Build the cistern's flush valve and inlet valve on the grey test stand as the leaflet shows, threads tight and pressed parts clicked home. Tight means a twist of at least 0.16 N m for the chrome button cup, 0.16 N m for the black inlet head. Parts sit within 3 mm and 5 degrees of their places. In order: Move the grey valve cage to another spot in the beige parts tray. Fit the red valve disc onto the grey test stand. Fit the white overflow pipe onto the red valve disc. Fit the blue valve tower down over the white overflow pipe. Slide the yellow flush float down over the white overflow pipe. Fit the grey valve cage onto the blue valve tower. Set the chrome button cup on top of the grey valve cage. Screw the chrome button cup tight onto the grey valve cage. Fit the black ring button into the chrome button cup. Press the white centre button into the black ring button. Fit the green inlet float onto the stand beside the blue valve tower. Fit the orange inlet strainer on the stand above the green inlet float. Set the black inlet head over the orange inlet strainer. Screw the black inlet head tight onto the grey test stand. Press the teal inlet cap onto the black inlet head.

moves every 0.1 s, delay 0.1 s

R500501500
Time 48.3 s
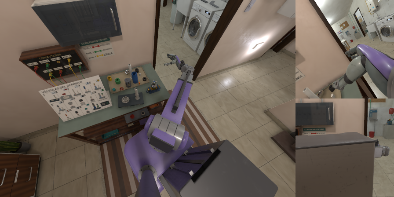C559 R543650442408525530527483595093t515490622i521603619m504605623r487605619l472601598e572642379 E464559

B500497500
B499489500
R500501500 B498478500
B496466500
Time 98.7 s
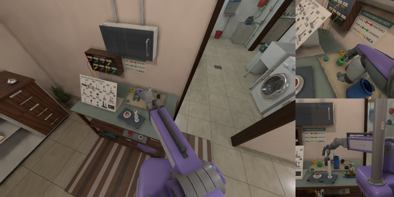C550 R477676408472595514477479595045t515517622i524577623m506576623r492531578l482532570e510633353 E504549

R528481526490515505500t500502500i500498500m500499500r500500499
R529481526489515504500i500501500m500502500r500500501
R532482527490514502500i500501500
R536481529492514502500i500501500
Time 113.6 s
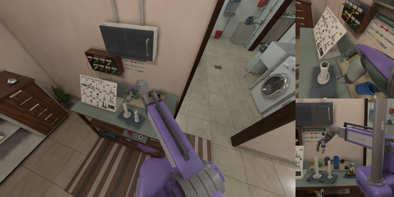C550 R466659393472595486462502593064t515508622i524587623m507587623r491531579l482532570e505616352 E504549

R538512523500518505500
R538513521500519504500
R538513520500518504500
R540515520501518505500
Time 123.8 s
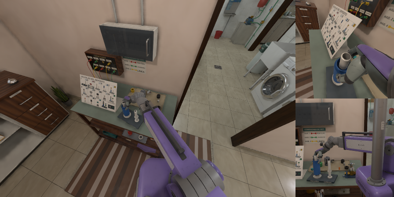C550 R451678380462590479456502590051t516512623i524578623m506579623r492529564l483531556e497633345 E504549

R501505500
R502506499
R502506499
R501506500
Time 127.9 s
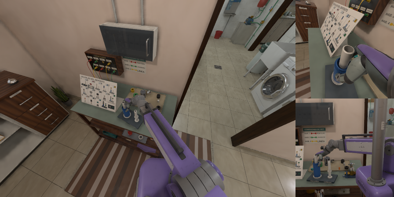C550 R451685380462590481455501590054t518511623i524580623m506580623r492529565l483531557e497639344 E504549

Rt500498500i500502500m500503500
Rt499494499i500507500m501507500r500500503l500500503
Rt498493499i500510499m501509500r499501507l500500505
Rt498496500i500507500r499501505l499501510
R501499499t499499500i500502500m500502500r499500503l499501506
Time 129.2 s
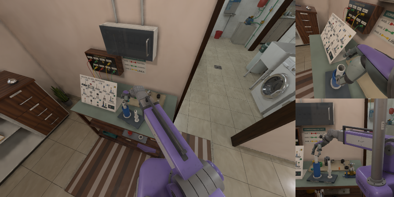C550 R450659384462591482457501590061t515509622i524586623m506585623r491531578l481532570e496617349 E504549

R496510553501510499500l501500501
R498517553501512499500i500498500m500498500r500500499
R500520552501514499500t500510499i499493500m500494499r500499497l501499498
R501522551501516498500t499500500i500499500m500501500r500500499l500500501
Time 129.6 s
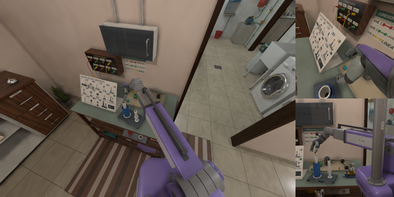C550 R449662405461591487470501595055t515512622i524583623m506582623r491531578l482532570e490620365 E504549

R502524550502517498500t500498500m500502500
R503525550502517498500i500503500
R505526550504517499500
R506527548506517500500i500501500
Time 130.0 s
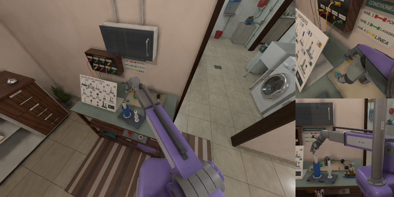C550 R449672426462592496493501600055t515512622i524582623m506583623r491531578l481532570e484628379 E504549

R507528547507516501500
R507529547505515500500
R507530547501513499500
R508531547497512497500
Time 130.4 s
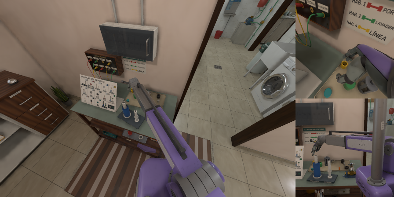C550 R451682446462592510514495599056t515512622i524583623m506583623r491531578l481532571e480639393 E504549

R509532542496509497500
R508530535496507497500
R506528523497504498500
R503523511499502499500
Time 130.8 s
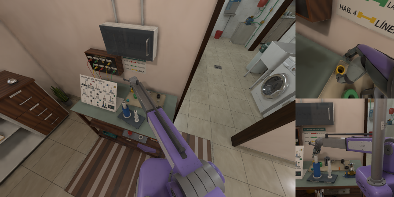C550 R454695463467594509525500597056t515512622i524583623m506583623r491531578l481532571e477648408 E504549

R502514502
hold
hold
hold
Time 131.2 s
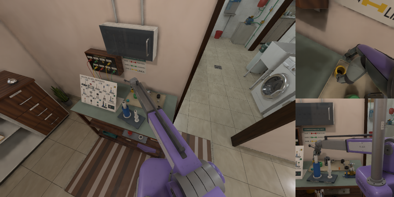C550 R455700464467594509526500597056t515512622i524583623m506583623r491531578l481532571e477651409 E504549

hold
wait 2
R501511499
R502522499
R502525499
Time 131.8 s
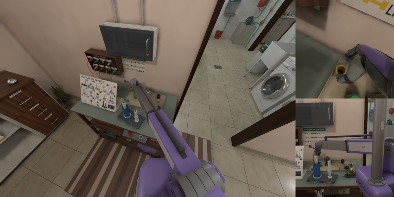C550 R455704464467594509526500597056t515512622i524583623m506583623r491531578l481532571e477655409 E504549

R502519499
R501512499
hold
hold
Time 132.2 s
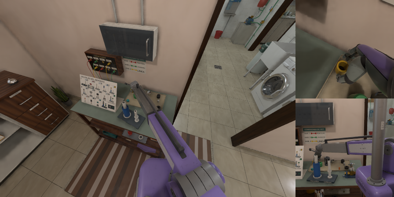C550 R455710464467594509526500597056t515512622i524583623m506583623r491531578l481532571e478660409 E504549

Rt500501500i500499500m500498500
Rt500505500i500496500m500495500
hold
Ri500496500m500495500
Ri500495500m500495500
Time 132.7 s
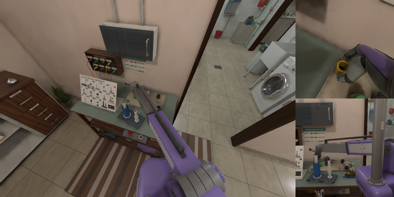C550 R455710464467594509526500597048t515516622i524579623m506578623r491531578l481532571e478660409 E504549

Rt500501500m500495500
Rt500502500i500495500m500495500
Rt500502500i500495500m500495500
Rt500503500i500494500m500495500
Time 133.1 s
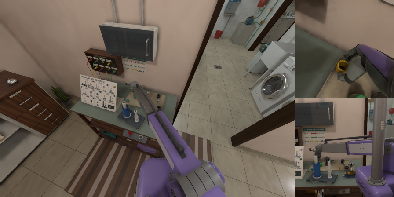C550 R455710464467594509526500597040t515518622i524574623m506572623r491531578l481532571e478660409 E504549

Rt500504500i500494500m500495500
Rt499500500i500494500m500500499
R501500499t500502500i500498500m500498500
Rt500508499i500498500m500496499r500500499l501500499
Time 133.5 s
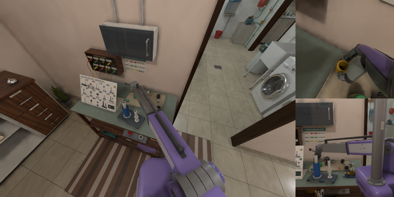C550 R455710464467594509526500597037t515517622i524568623m506570623r491531578l481532571e478660409 E504549

Rt501513498i499496499m500494499r500499496l502500497
Rt501515497i499494499m500493498l502499496
Rr500499496l502499496
Rt501515497i499492499m499491498r500499496l502499496
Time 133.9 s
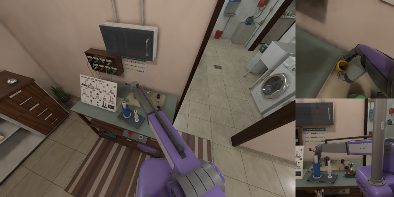C550 R455710464467594509526500597035t515519622i524569623m507569623r491531575l483531566e478660409 E504549

Rr500499496l501499496
Ri499492498r500499496l501499496
Rm500492497r500499496l501500496
R501495499r500499496
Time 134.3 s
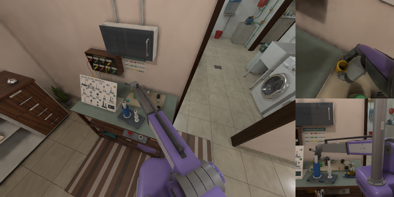C550 R455710464467594509526500597034t515519622i524568623m506568623r491529571l484530561e478660409 E504549

R501485498r500499496l500500498
R499473493502499501500i499493499r500499496l500500498
R497465483504497502500
R495462471506494503500r500500496l500501499
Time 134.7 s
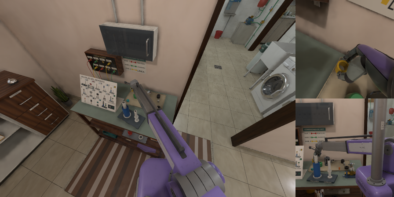C550 R454700461466593511524498597034t515519622i524568623m506568623r492528567l483530558e478652405 E504549

R494461462507492503500
R494463458506490502500
R493465456504488501500
R493467455502486500500
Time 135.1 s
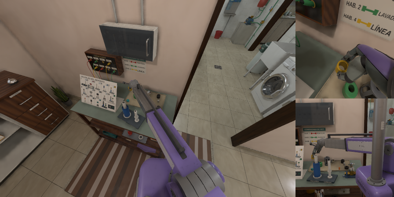C550 R451685445462591514511490599034t515519622i524568623m506568623r492528565l483531557e482641388 E504549

R494469454499485499500
R495469453498484498500
R496470453497484498500
R497470452496484498500
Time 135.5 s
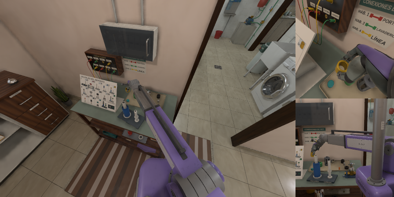C550 R449672426462593504490491599034t515519622i524568623m506568623r492528565l483531557e486630374 E504549

R498471452494484497500
R499473450494484497500
R499474451495485498500
R501474450497487499500
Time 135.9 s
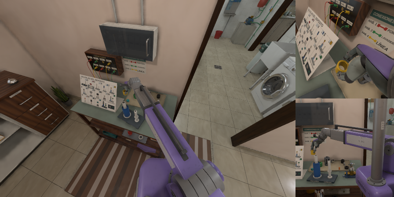C550 R449661406467594491469498595034t515519622i524568623m506568623r492528565l483531557e489618362 E504549

R502476449498489500500
R504480450498491500500
R504485454498493500500
R504494465499495500500
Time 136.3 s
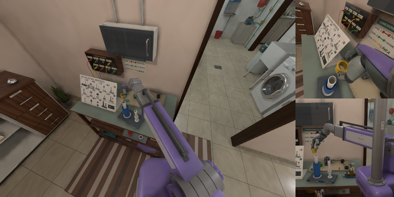C550 R450652386469594486458499591034t515519622i524568623m506568623r492528565l483531557e493611347 E504549

R503505478
R502510490
R501507497
hold
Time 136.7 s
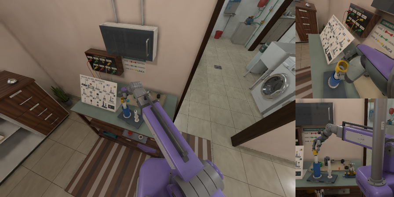C550 R451654380469594485456500590034t515519622i524568623m506568623r492528565l483531557e494612342 E504549

hold
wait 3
R501501500
R501503501
R501505501500500499500
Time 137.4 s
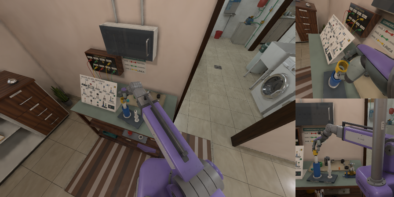C550 R451654380469594485456500590034t515519622i524568623m506568623r492528565l483531557e494613343 E504549

R501506501
R501507500
R501507500
R501507499
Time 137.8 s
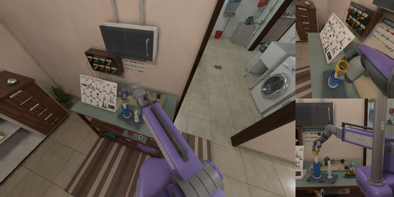C550 R451657381470594485456500590034t515519622i524568623m506568623r492528565l483531557e494614343 E504549

R501505499
R501503499
hold
hold
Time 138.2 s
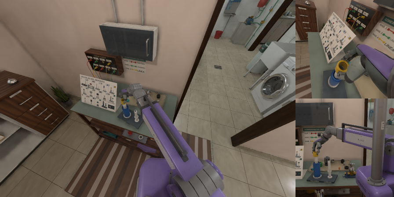C550 R451658381470594484455501590034t515519622i524568623m506568623r492528565l483531557e494616343 E504549

R501508500501500500500
R501516500
R501523499
R502524499
